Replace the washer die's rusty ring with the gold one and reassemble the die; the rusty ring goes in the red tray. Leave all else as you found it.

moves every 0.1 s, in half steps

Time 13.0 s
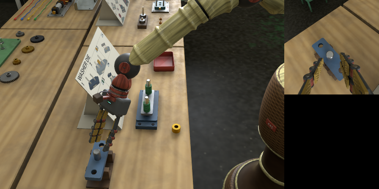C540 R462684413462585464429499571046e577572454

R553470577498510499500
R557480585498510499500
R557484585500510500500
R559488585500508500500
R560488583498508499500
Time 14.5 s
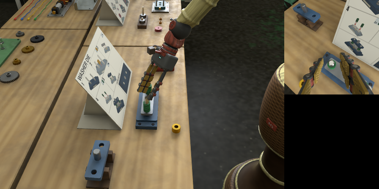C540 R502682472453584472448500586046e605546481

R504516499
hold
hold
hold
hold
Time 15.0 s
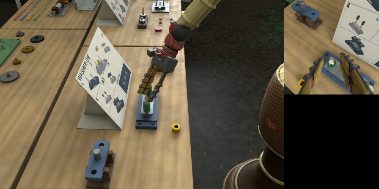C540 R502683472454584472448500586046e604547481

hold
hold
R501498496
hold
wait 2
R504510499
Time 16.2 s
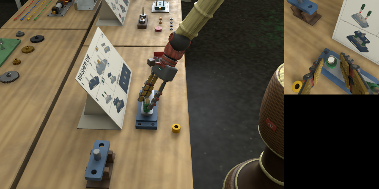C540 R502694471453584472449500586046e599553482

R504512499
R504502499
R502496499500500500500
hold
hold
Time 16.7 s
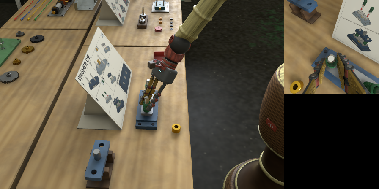C540 R502696471453584472449500586029e598554482

hold
R502482499
R502464499
R502440499
R504426499
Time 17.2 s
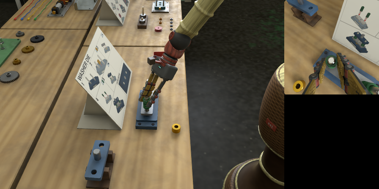C540 R502690471453584472449500586028e601550481

R504418499
R503424497
R501444488500498500500
R499468475500496500500
R498496449500492500500
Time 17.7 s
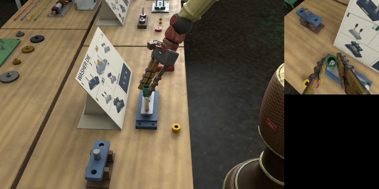C540 R502674469453584472448500585028e607541479

R496518426500488500500
R494538409500488500500
R495550407499490502500
R495564413498490501500
R498574427498488501500
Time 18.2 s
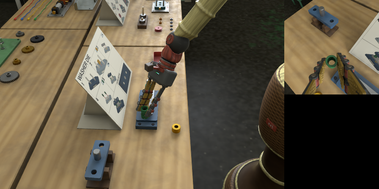C540 R499686447457584467440500580028e599549470

R498578448499490502500
R499576466499492502500
R502556486
R502532499499498502500
R503510503
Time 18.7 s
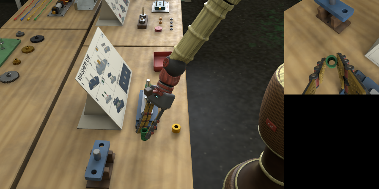C540 R498703438459584464434500576028e591561467

hold
R502498501
hold
hold
hold
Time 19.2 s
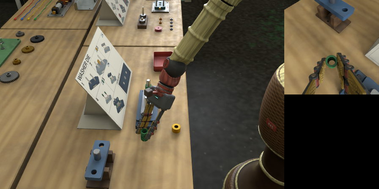C540 R498704439459584464434500576028e591562467

hold
R503496503
hold
hold
hold
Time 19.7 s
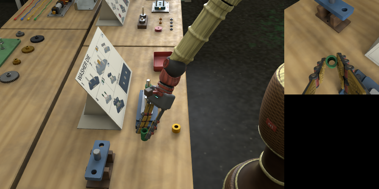C540 R499704439459584464434500576028e591562467

R502510501
R502522501
R504526499
R502518501500500500519
R502508501
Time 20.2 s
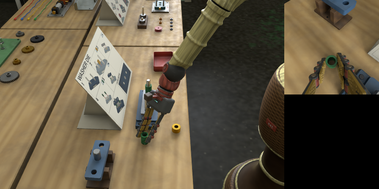C540 R499710439459584464434500575028e589566467

R502502501
hold
hold
hold
hold
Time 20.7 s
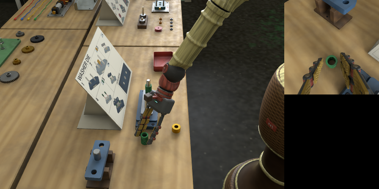C540 R498710439459584464434500575048e589566467

hold
hold
R504480501
R504460501499502502500
R503432503499506502500
R504414507500508500500
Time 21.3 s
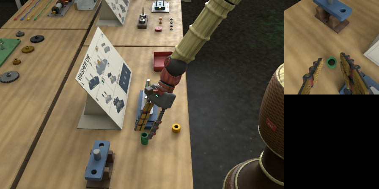C540 R499700440457584465437500577048e592561467

R503402518500512500500
R504404528501514498500
R506410545501512498500
R507422562501512498500
R508444581498512499500
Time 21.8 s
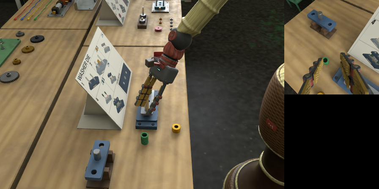C540 R500677451454584471446500584048e603544470

R509466592498512499500
R512486599500510500500
R510494603500510500500
R510500603501510498500
R510500603502510499500
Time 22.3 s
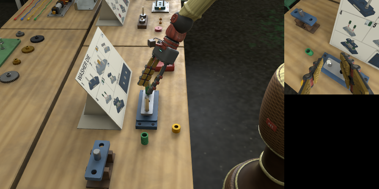C540 R502675478452584474454501589048e608541482

R510504603502512501500
R512510599500514500500
R510518582500512500500
R507524562502508501500
R507528535
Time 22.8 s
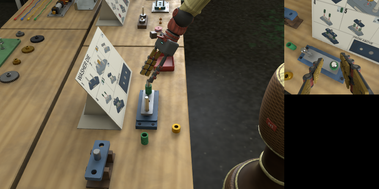C540 R505680500449584479462501593048e607544492

R504526514502502501500
R502514501
hold
hold
R504496499
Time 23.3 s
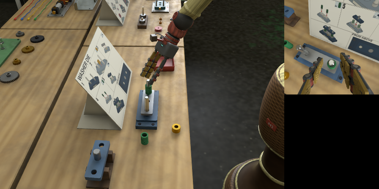C540 R505683500449584479463500593048e606546493

R504500499
R502512499
R502526499
R503538497
R502544499502502501470
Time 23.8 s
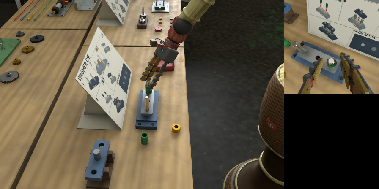C540 R505690500449584479463500593048e603549494

R504540499
R504530499500500500500
R504514499
R502502499
hold
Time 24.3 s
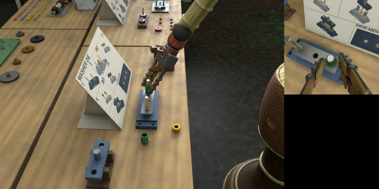C540 R505696500449584480463500593036e601554495

hold
hold
hold
hold
hold
R503496497
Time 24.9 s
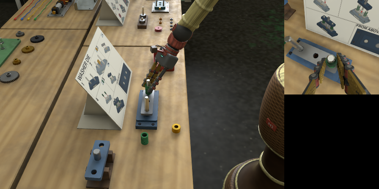C540 R505696500449584480463500593028e601554495

hold
hold
hold
R502482499
R502466499
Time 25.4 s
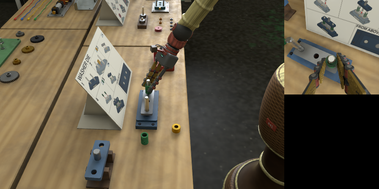C540 R505694500449584480463500593028e601554494

R504442499
R504428499
R502420499
R504426501
R508444508500502500500
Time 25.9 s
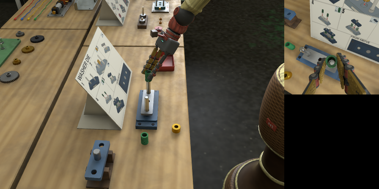C540 R505677500449584480464500593028e609543492

R515468519
R529496537500504500500
R542520556500508500500
R552542567500508500500
R553558569500508500500
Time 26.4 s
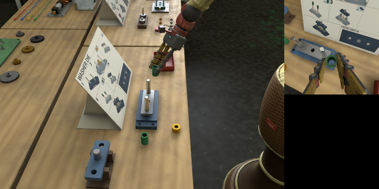C540 R515681514448584483468500595028e613542497

R549572564500508500500
R542582551502510501500
R528582533502508501500
R516572517502506501500
R507548506
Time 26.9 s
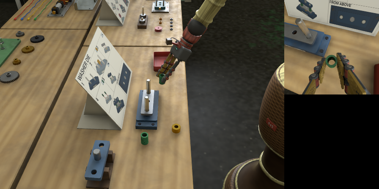C540 R522702524447584486474501597028e609555506

R504524499
hold
hold
R502496499
hold
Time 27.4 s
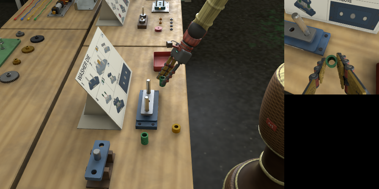C540 R522704524447584486475500597028e608557507

R502500501
R502510501
R502520499
R503522497
R502516499500502500519
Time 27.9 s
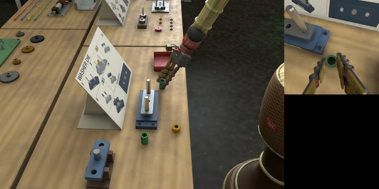C540 R522709524447584486475500597028e607561507

R502508499
R502502499
hold
R502500499
hold
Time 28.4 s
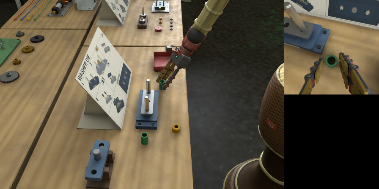C540 R522711524447584486475500597047e606562508

hold
hold
hold
R502480499502496499500
R502462499505490497500
R500442494508482494500
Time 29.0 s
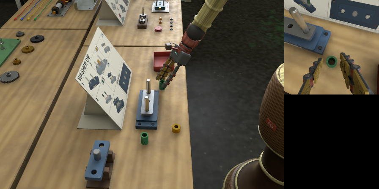C540 R522706524449585486471498596048e607559507

R499432487511472491500
R495428482512468489500
R493432475512466489520
R487438465513464489500
R484444460514464487500
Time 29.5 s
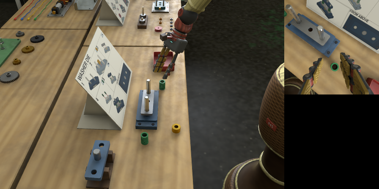C540 R519689518462591483444492582050e608546502

R480450453514464487500
R476456445514466487500
R472462438514466487500
R469470433514466487500
R467476433512466489500
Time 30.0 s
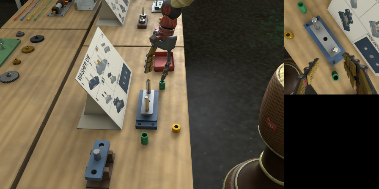C540 R511679502478597486420491559068e604543492

R470482437512464489500
R475492443513464489500
R477502450513466489500
R481516455513466489500
R484526462511466491500
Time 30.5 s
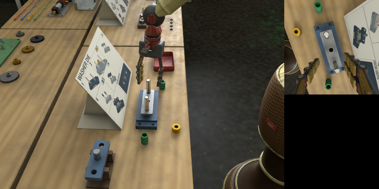C540 R504681489493600493405495530068e595549483

R489540472511468491500
R493548481511470491500
R499546489508478494500
R501532496505488497500
R504514499
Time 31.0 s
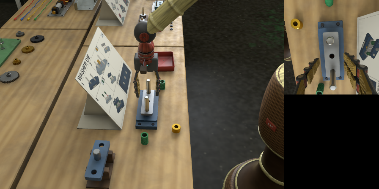C540 R502692485501600500401501510068e586558479

hold
hold
R502498499
hold
hold
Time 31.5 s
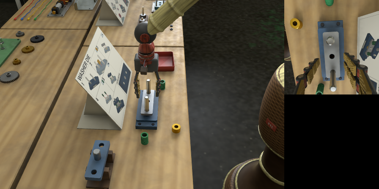C540 R502692485500600500401500510068e586559479

R502506499502498501500
R501518498
R501532498
R501536498499500502470
R502530499
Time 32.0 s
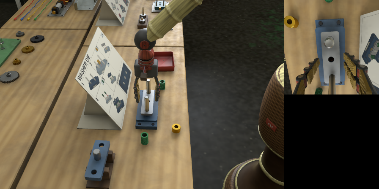C540 R501700485500600500400500509068e583562478

R504522499
R502510499500500500500
hold
hold
hold
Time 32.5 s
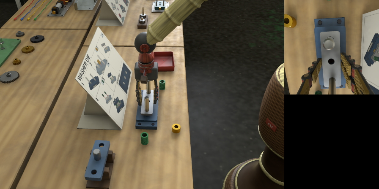C540 R502702485500600500400500509050e582564479

hold
hold
hold
R502474499
R502448499
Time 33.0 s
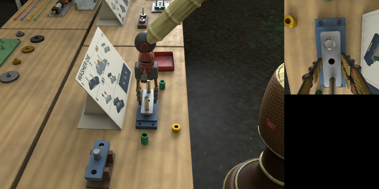C540 R502700485500600500400500509050e582564479

R502424501
R502414499
R502408499
R502414499
R513434499
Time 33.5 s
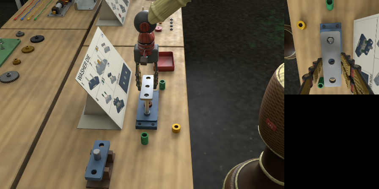C540 R502680485500600500400500509050e590553478

R529458500
R556484499
R579502499
R593526501
R589544502
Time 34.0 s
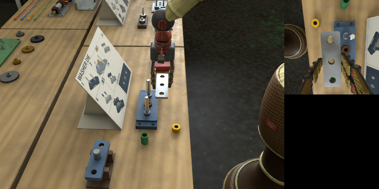C540 R520682485499600500400499509050e600544478

R572570502
R552586500
R532592499
R517580499
R509554498
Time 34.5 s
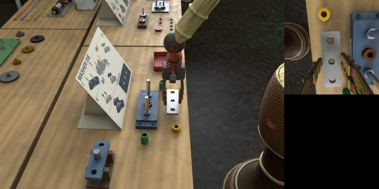C540 R529705485501600500400501509050e594551479

R506528500
R504506499
R504496499
hold
hold
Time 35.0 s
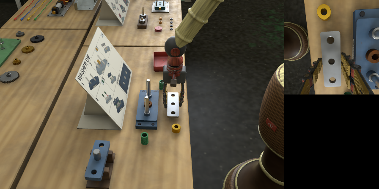C540 R530708485500600500400500509050e592554479

R501508498501500498500
R502518499
R502522499
R502516501502500501518
R504508499
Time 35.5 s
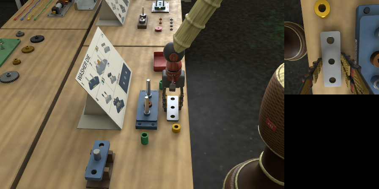C540 R529714485501600501400501509050e589558479

R502500499
hold
hold
hold
hold
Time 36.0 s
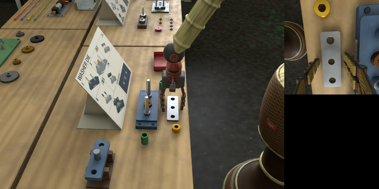C540 R529714485501600501400501509068e589558479

hold
hold
R502480499
R496462499499500502486
R478444498
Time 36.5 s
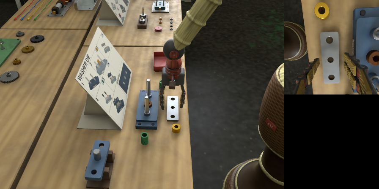C540 R528709485500600501400500509068e591556479

R459436499
R436432499
R426438498
R422448497
R426458498
